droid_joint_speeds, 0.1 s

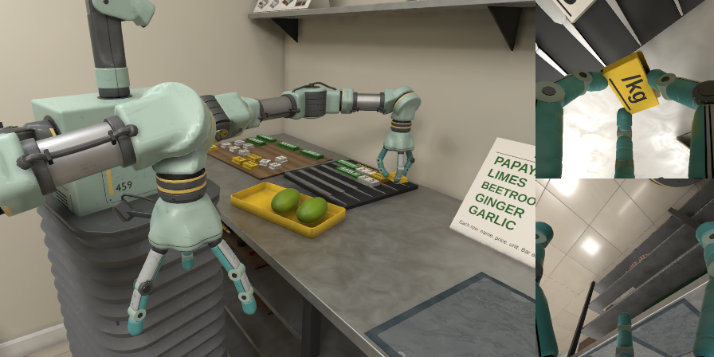R joints 100 31 -82 110 -120 122 129, 440 -110 188, 0 0 -100, 0 100 0, 142, tips 0 -82 147, 71 41 147, -71 41 147. L joints -41 91 42 54 -125 110 -2, 286 770 87, 0 0 -100, 36 93 0, 45, tips 0 33 146, 24 -13 145, -26 -15 145. Torso joints 343. Base. Camera 821 -342 523, -66 66 -36, 71 71 0

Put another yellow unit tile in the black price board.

[0.00, 0.00, 0.01, 0.02, 0.00, 0.00, 0.01, 0.00, 0.000, 0.000, 0.000, 0.000, 0.000, 0.000, 0.000, 0.000, 0.000, -0.12, 0.08, -0.08, -0.05, 0.26, -0.18, 0.34, 0.79, 0.000, 0.000, 0.000, 0.000, 0.000, 0.000, 0.000, 0.000, 0.000, 0.000, 0.000, 0.000, 0.00]
